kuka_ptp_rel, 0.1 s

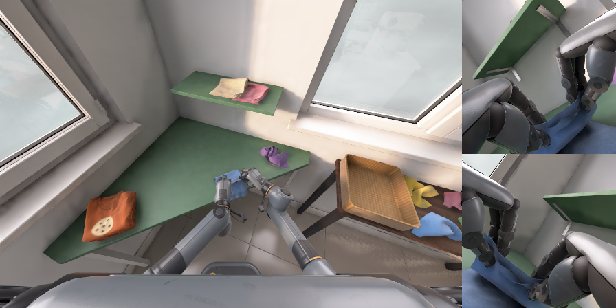R joints -4 10 -20 72 -53 31 60, 533 -56 844, 47 52 -71, 58 42 70, 0, tips 16 37 125, 24 51 125, 6 50 125, -13 48 121. L joints -8 12 -44 99 101 42 -89, 501 16 846, 71 -4 -71, -71 -3 -70, 0, tips 16 -36 124, 24 -50 125, 6 -52 126, -13 -48 121. Torso joints 772. Base. Head 0 50. Camera 126 0 1522, 64 0 -77, 0 -100 0

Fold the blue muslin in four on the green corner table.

R: PTP_REL {A1 -0.32, A2 -0.48, A3 0.50, A4 -0.50, A5 0.42, A6 0.88, A7 -1.42}
L: PTP_REL {A1 0.42, A2 0.39, A3 -0.93, A4 -0.52, A5 -0.64, A6 0.93, A7 0.79}
